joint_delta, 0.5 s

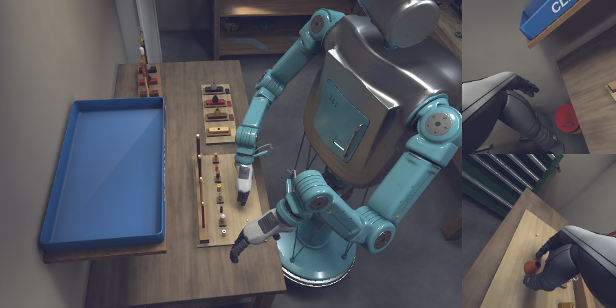R joints 25 21 -49 95 35 -58 -10, 410 -35 31, 0 0 -100, 56 83 0, 24, tips 15 20 125, 15 75 126, 6 44 74. L joints 43 17 -10 108 18 -106 15, 537 247 293, 0 0 -100, -100 0 0, 96, tips 15 12 123, 21 -106 124, 4 -106 125. Torso joints 395. Base. Camera 782 552 1104, -30 -56 -77, -90 43 4

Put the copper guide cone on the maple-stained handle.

R497497497482500517490488t500505499i500487499m500500500 L501500500499500501500500 B500500500
